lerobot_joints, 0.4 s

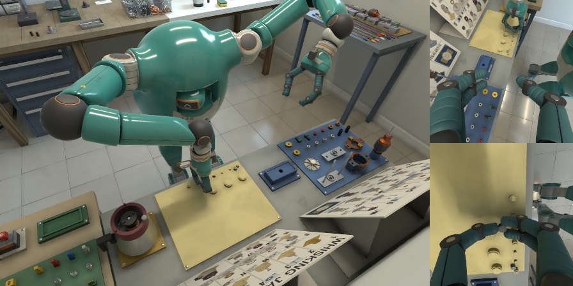R joints 125 61 -101 122 -84 68 87, 415 -113 23, 0 0 -100, -100 5 0, 4, tips 0 -13 129, 12 7 130, -12 11 131. L joints 76 125 -39 127 -29 58 -143, 378 242 237, 16 -62 -76, -97 -26 1, 50, tips 0 34 146, 12 -33 147, -12 -33 147. Torso joints 388. Base. Camera 849 -295 709, -61 32 -72, 46 89 1
{"right_j1.pos": 124.7, "right_j2.pos": 60.6, "right_j3.pos": -100.8, "right_j4.pos": 122.0, "right_j5.pos": -84.4, "right_j6.pos": 67.6, "right_j7.pos": 87.3, "right_grip.pos": 4, "right_thumb_x.pos": 0.0, "right_thumb_y.pos": -12.7, "right_thumb_z.pos": 129.2, "right_index_x.pos": 11.5, "right_index_y.pos": 7.1, "right_index_z.pos": 129.8, "right_middle_x.pos": -11.5, "right_middle_y.pos": 10.7, "right_middle_z.pos": 130.5, "left_j1.pos": 76.4, "left_j2.pos": 124.8, "left_j3.pos": -39.1, "left_j4.pos": 126.7, "left_j5.pos": -28.7, "left_j6.pos": 58.5, "left_j7.pos": -142.7, "left_grip.pos": 40, "left_thumb_x.pos": 0.0, "left_thumb_y.pos": 34.5, "left_thumb_z.pos": 145.6, "left_index_x.pos": 11.5, "left_index_y.pos": -32.7, "left_index_z.pos": 146.6, "left_middle_x.pos": -11.5, "left_middle_y.pos": -32.7, "left_middle_z.pos": 146.6, "t1.pos": 387.7, "forward.pos": 0.0, "left.pos": 0.0, "turn_left.pos": 0.0}

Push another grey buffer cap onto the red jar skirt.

{"right_j1.pos": 125.6, "right_j2.pos": 75.8, "right_j3.pos": -102.9, "right_j4.pos": 124.3, "right_j5.pos": -82.9, "right_j6.pos": 69.4, "right_j7.pos": 40.3, "right_grip.pos": 2, "right_thumb_x.pos": 0.0, "right_thumb_y.pos": -12.1, "right_thumb_z.pos": 129.0, "right_index_x.pos": 11.5, "right_index_y.pos": 7.9, "right_index_z.pos": 130.0, "right_middle_x.pos": -11.5, "right_middle_y.pos": 9.2, "right_middle_z.pos": 129.9, "left_j1.pos": 76.8, "left_j2.pos": 125.2, "left_j3.pos": -38.7, "left_j4.pos": 126.6, "left_j5.pos": -28.3, "left_j6.pos": 58.9, "left_j7.pos": -142.6, "left_grip.pos": 40, "left_thumb_x.pos": 0.0, "left_thumb_y.pos": 35.3, "left_thumb_z.pos": 145.2, "left_index_x.pos": 11.5, "left_index_y.pos": -33.1, "left_index_z.pos": 146.0, "left_middle_x.pos": -11.5, "left_middle_y.pos": -33.1, "left_middle_z.pos": 146.0, "t1.pos": 384.8, "forward.pos": 0.0, "left.pos": 0.0, "turn_left.pos": 0.0}
